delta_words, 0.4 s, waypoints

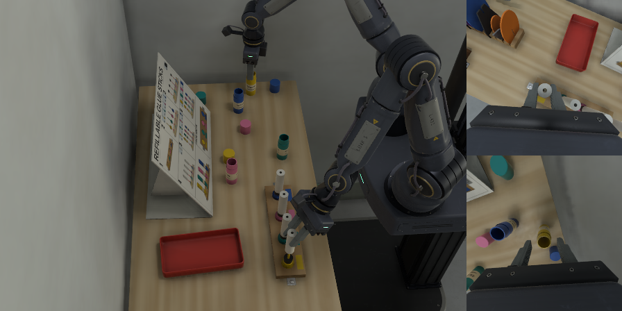R 77 1328 1482, 0 100 0, 17 0 98, 52. L 164 1284 807, -46 87 -21, -41 0 91, 23. Base. Camera 1430, 1 77 64, 100 -1 0

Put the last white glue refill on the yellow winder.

R down 46 L down 38 away 1 tipaway 0 close 23 B500500500
